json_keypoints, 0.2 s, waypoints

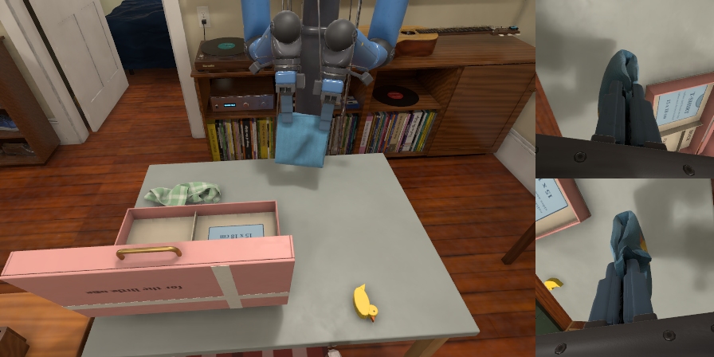R 438 -76 216, 34 7 -94, -94 2 -34, 7. L 443 27 201, 33 -8 -94, 94 -2 33, 8. Base. Camera 1168 -24 662, -73 -11 -68, -13 99 -2
{"right": {"points": [397.7, -83.8, 328.7, 451.1, -76.2, 220.7, 425.5, -75.8, 211.5]}, "left": {"points": [403.6, 35.6, 314.2, 456.7, 26.3, 206.0, 429.8, 26.8, 196.6]}, "base": [0.0, 0.0, 0.000]}

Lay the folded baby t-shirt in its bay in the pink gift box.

{"right": {"points": [399.4, -82.0, 328.8, 451.0, -75.0, 219.9, 426.0, -74.7, 211.2]}, "left": {"points": [403.8, 36.8, 313.5, 455.2, 27.5, 204.7, 431.8, 27.8, 196.5]}, "base": [18.2, -59.9, 0.035]}
